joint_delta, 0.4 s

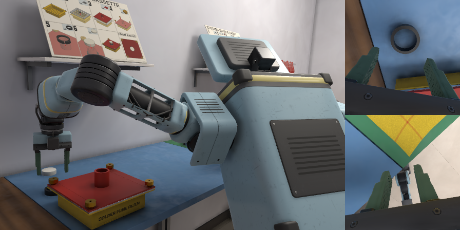R joints 132 51 -88 130 -80 94 -96, 397 -199 91, 0 -1 -100, -9 -100 1, 35. L joints 62 121 -50 98 115 -70 -10, 298 661 83, 0 1 -100, 11 -99 -1, 71. Torso joints 305. Base. Camera -659 612 410, 93 -34 -15, -34 -94 4

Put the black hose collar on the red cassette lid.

L476488499497500529619504 B500500500
